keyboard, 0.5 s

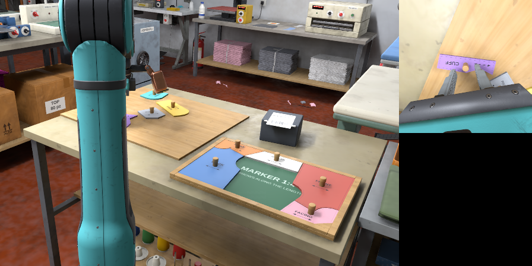R -239 467 1191, 0 100 0, -17 0 99, 42. Camera 1322, 2 41 91, 100 -5 0

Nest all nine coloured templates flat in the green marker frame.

> d1 f19
